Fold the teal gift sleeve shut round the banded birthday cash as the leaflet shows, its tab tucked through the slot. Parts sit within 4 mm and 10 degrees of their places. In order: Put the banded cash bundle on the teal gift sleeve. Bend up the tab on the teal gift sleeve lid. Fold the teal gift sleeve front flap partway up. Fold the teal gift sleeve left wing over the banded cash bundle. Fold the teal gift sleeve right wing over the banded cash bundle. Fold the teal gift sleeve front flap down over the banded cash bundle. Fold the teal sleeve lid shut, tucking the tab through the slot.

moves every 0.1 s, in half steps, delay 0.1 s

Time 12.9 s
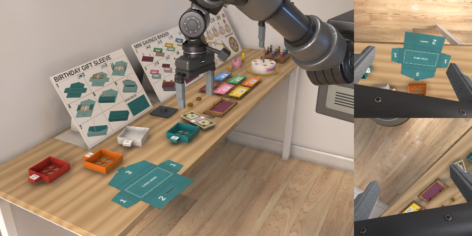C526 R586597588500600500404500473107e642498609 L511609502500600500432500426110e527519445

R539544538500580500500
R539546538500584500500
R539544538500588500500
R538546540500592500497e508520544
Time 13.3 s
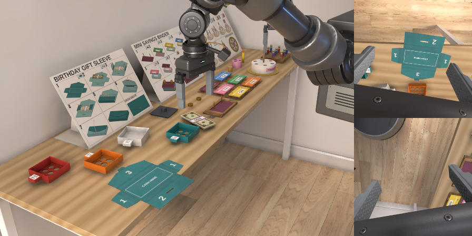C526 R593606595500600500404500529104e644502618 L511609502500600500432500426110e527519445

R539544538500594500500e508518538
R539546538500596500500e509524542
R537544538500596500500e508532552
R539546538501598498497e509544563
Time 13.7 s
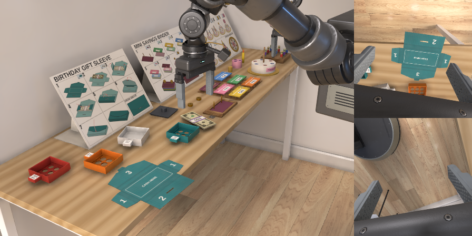C526 R600615603500600500441500580101e646506627 L511610502500600500432500426110e527519445

R538546540501600498500e512548568
R539546538500598500500e514548560
R538544540500598500500e517544555
R539544538500596500497e519552557
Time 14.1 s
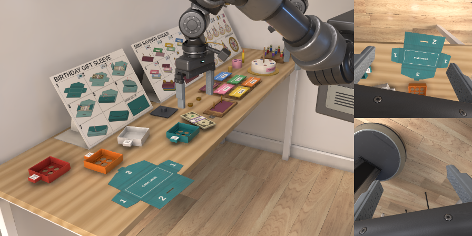C526 R608624611500600499504501600098e649516640 L511609502500600500432500426110e527519445

R537544538500592500500e521558558
R537546538502590501500e522556554
R537546538502586501500e525556549
R539546538500584500497e532566553
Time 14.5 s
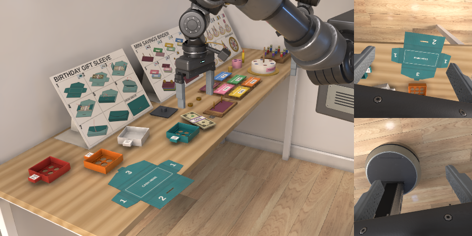C526 R615633618500600500560500580095e653527651 L511609502500600500432500426110e527519445

R539544538500578500500e536564548
R538544540501572498500e539566547
R538546540501566498500e540564541
R537546538500560500497e545564538
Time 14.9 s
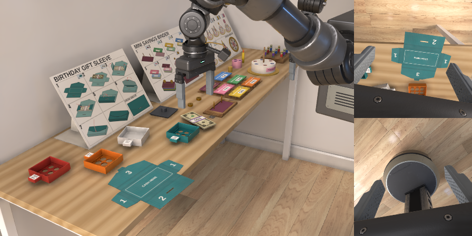C526 R622642626500600499591500541092e661540660 L511609502500600500432500426110e527519445

R539546538502552501500e547558532
R537544538502544501500e548558528
R539546538500532500500e553556526
R537546538500516500497e557556525
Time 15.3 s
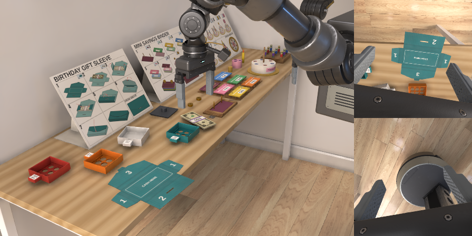C526 R630651633500600500599500511089e671551666 L511609502500600500432500426110e527519445

R539546538e555554518
R537544538
R534540535
R529534529e546546507
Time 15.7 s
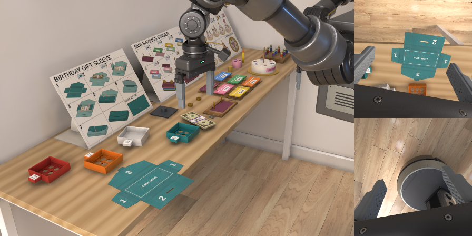C526 R637659641500600500600500509086e682561669 L511609502500600500432500426110e527519445

R526532526e546544507
R526530526500500500497e541536503
R521522521e529520500
R512512510
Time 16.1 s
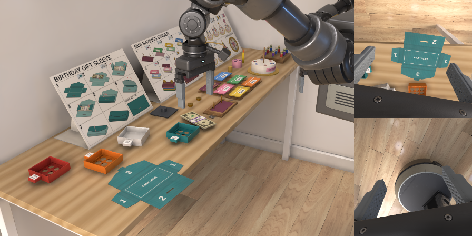C526 R642665645500600499600500509083e689567670 L511609502500600500432500426110e527519445

hold
hold
hold
hold
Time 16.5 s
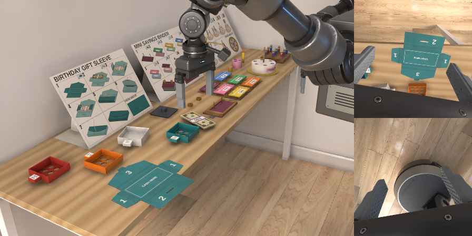C526 R642666646500600500600500509083e690568670 L511609502500600500432500426110e527519445

hold
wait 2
L499500502502504501500
L501500504504508501500
L500498508504512499500
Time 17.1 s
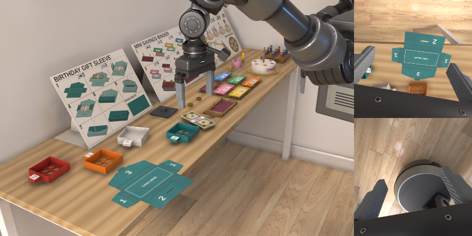C526 R642666646500600500600500509083e690568670 L511609503500600501431501428110e527519444

R500500500 L499498510506514500500
L499500512508518500500e493516488
L498500514510524503500e492522483
L497498516510528503500e490522483
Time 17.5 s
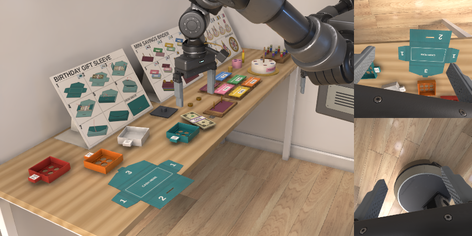C526 R642666646500600500600500509083e690568670 L510609505500600506422504437110e526522442

L497498518512532503500e493522481
L496496520515534504500e494524477
L496496522517538507500e493530475
L495492524518540509500e491532474
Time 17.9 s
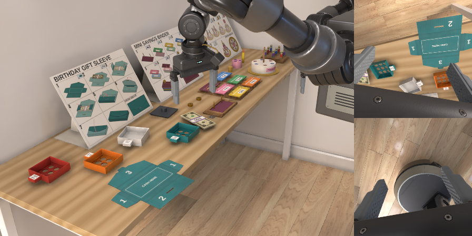C526 R642666646500600500600500509083e690568670 L510609509499599515410506457110e525527438

L495492526518542509500e491536474
L494488527519546512500e491538472
L494488527520548516500e492542471
L492484527522550519500e492544469
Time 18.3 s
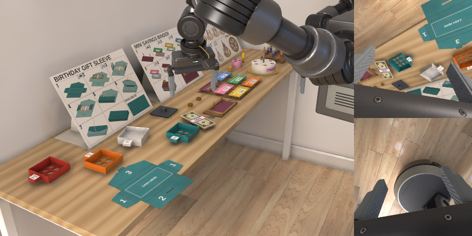C526 R642666646500600500600500509083e690568670 L508607514498596528401502487110e523534433

L490482526525550522500e495550467
L488478526524552526500e495552467
L488476526525552530500e497554468
L486474525525554534500e497558468
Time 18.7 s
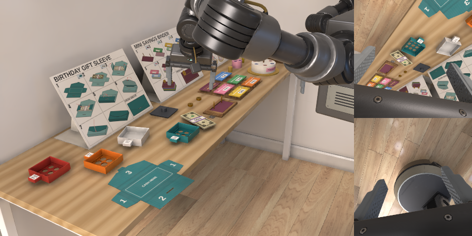C526 R642666646500600500600500509083e690568670 L506603519495589544403484521110e522544427

L485470523527554537500e499562466
L484466520525552543500e499564466
L483464516526550547500e503568470
L480462511525548551500e505570470
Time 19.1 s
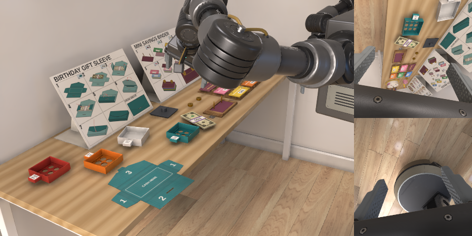C526 R642666646500600500600500509083e690568670 L503596523491578562424454547110e522556421

L477458508526546555500e507576469
L474456503525542559500
L474456497523538565500
L472460490520532562500
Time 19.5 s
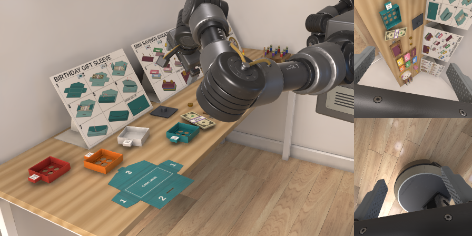C526 R642666646500600500600500509083e690568670 L498588524484562577464424554110e524570416

L476496489516516530500
L483538493514502489500e506570493
L490566505512494466500e498572506
L497570518512496460500e494572515
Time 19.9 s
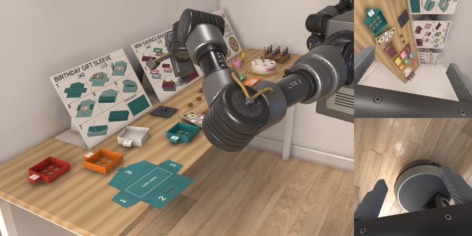C526 R642665646500600500600500509083e690568670 L495592522485553584470417547110e525584414

L506570531510500459500e489570524
L517570540509502461500e484568533
L524566553507506460500e480566542
L532562561507510462500e478562548
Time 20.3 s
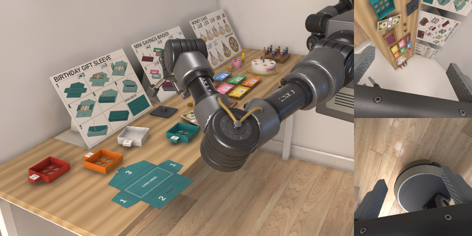C526 R642666646500600500600500509083e690568670 L497606530500550587449425543110e523598420

L538558571504512464500
L546554578501514467500e471550563
L553548582501518469500e467538570
L562544582498520472500e466530573
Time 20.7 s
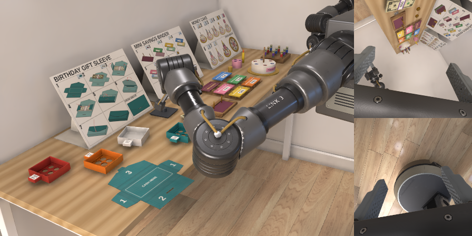C526 R642665646500600500600500509083e690568670 L506616545520546587438438547110e517607432

L566540582495522474500e465520579
L568536580492522477500e466512582
L569532578491522481500e465502584
L573532573487524486500e467494586
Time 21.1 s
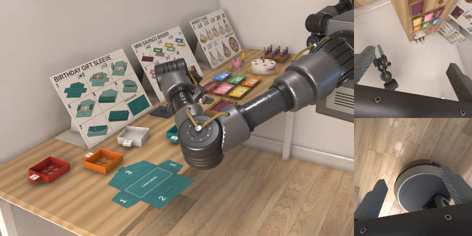C526 R642665646500600500600500509083e690568670 L519624561540544580436450559110e510610448

L571530564484524489500e467484586
L571530558481524493500e469474585
L565530550481522494500e472468583
L559530542480520498500e477464581
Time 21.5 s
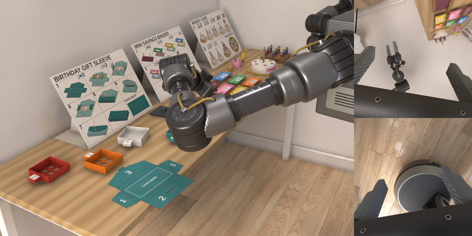C526 R642666646500600500600500509083e690568670 L532630573555550567444462574110e504606465

L553530534479518502500e480458577
L545532525477518506500e483452574
L536532519477516508500e484442568
L527532514476514510500e489442566
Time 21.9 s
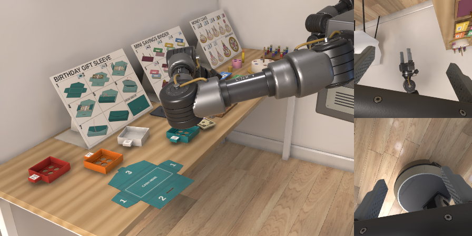C526 R642666646500600500600500509083e690568670 L542636578561560552455472585110e500597479

L519530507476512512500e492440562
L508530502477510514500e496442555
L499528498477508516500e500438550
L491526495479506517500e504436545
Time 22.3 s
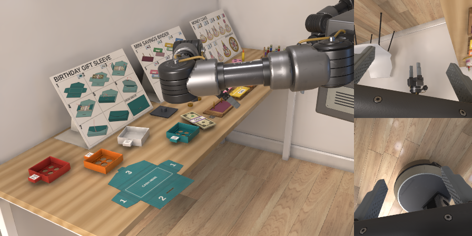C526 R642666646500600500600500509083e690568670 L544642579558572537463483591110e499586491

L485522494479504517500e504438545
L480518490480502517500e506442537
L474516488482500518500e508446531
L470512487484500518500e510446530
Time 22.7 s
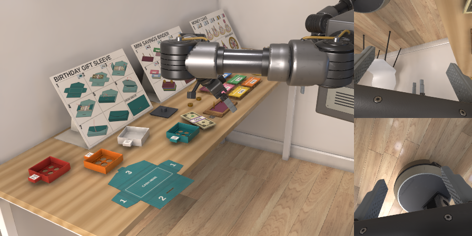C526 R642666646500600500600500509083e690568670 L540646578550583526466491594110e500574498

L468510487485500516500e511450528
L468506487485498516500e510450524
L468504487487498515500e511456520
L470500487490498514500e508464515
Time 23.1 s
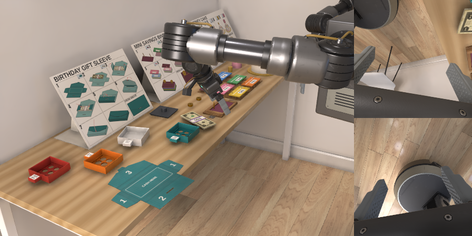C526 R642666646500600500600500509083e690568670 L534648575540590518466496594110e502565503

L472502488490498512500e508472515
L476500489491498510500e507476512
L479500492493498508500e507478510
L483498493e507480506
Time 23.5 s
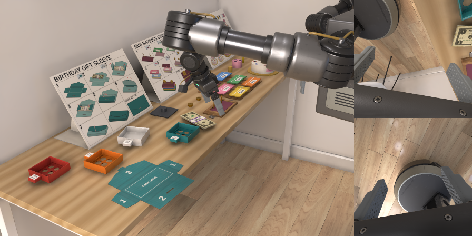C526 R642666646500600500600500509083e690568670 L529648573534593513465500594110e503560505

L489498495496500505500
L495498496
hold
L498500499
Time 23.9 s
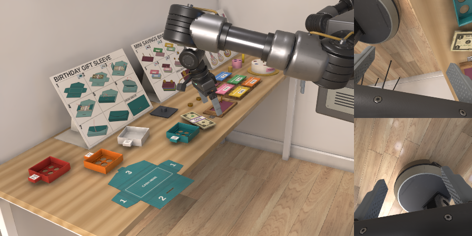C526 R642666646500600500600500509083e690568670 L528647572532594512465500594110e504558506

hold
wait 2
B500500503
B500500509
B500500519
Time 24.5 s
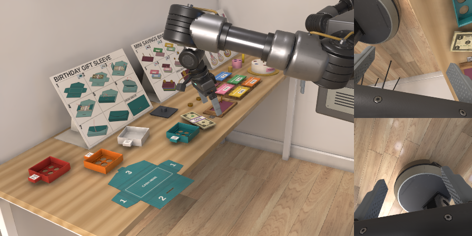C526 R642666646500600500600500509083e689568670 L527647572532594512465500594110e504558504

B500500530
R496498499 B500500540
L499500498 B500500549
L499500498 B500500557
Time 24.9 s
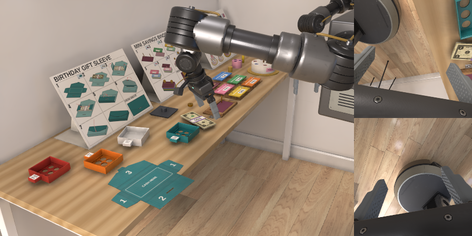C526 R630666644500600500598500518083e672568673 L523647561531594515456500590110e506558489

B500500564
R499500498 L501500498500498500500 B500500571
B500500577
L499500496 B500500580
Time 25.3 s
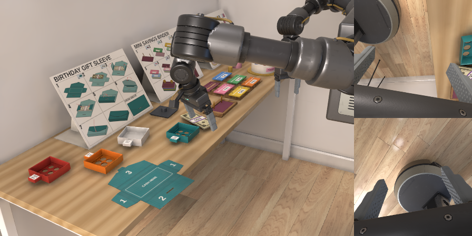C526 R606666638500600500593500536083e641568674 L516648536527594520440500580110e514558461

B500500584
B500500586
B500500586
B500500585
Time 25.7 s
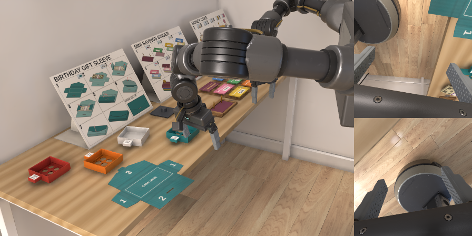C526 R578666624500600500582500557083e603568667 L515648503522594526422500563110e531558430

R500500500 B500500585
B500500581
B500500577
B500500571
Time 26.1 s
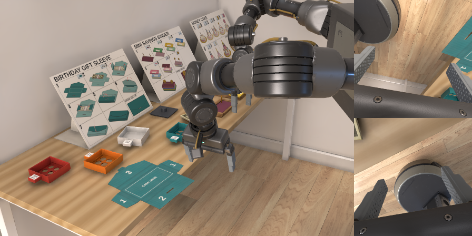C526 R554666604500600500566500575083e569568652 L522648472515594531410500543110e554558405

B500500566
L501500502 B500500558
R501500502 B500500550
B500500541
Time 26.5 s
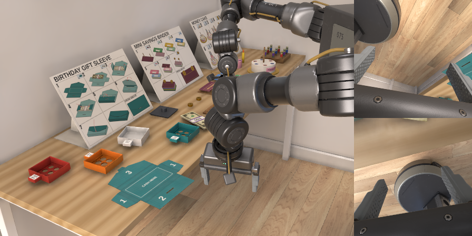C526 R540666585500600500551500586083e547568637 L532648450509594533403500526110e575558390

L499498502 B500500531
B500500521
R501500502 B500500511
L499500504500502500500 B504500500
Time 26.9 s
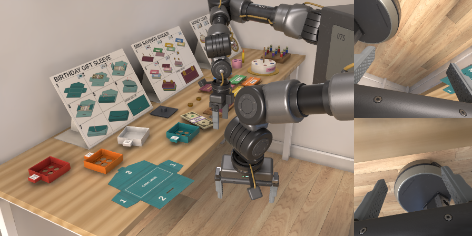C526 R535666576500600500544500590083e539568629 L538647440506594534402500518110e583558385

B513500485
R498500501 B527499468
R495502503 L491504502 B541498453
B552497442
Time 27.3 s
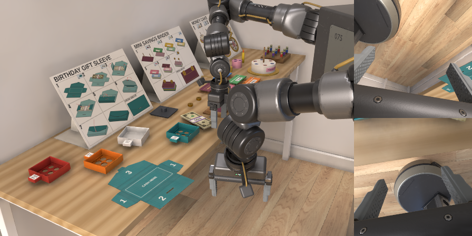C526 R533665581500600500549500587083e539568636 L528647445508594533403500524110e564558389

R495504503 B559497435
B564496429
R503500503 L501498502 B567496425
R501502502500502500500 B565496426
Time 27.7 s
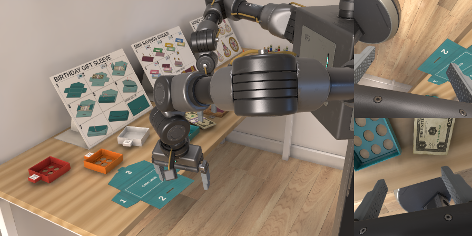C526 R522665598500600500565500576083e540568651 L492648465515594531409500542110e515558404

B560496433
L502498501 B552497442
B541498456
L506496495 B527499471
